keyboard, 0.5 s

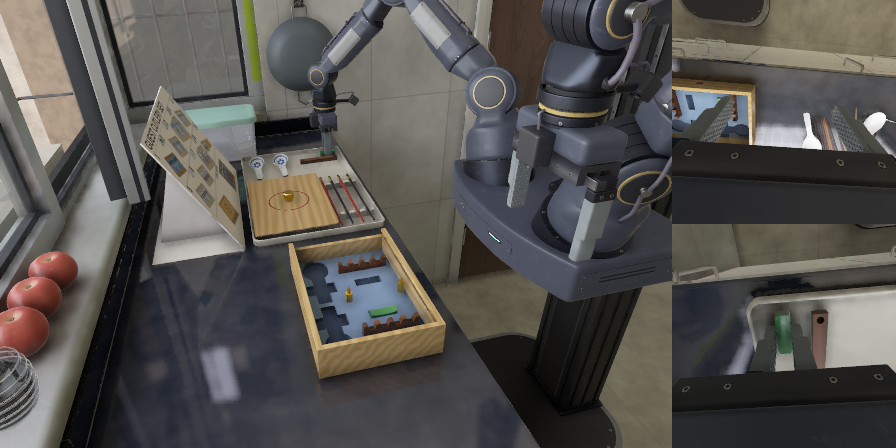R -48 532 1312, 0 100 0, 23 0 -97, 16. L 231 281 452, 0 100 0, 23 0 -97, 110. Base. Camera 557, -2 52 85, 100 4 0

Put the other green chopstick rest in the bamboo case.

R> r14 x16
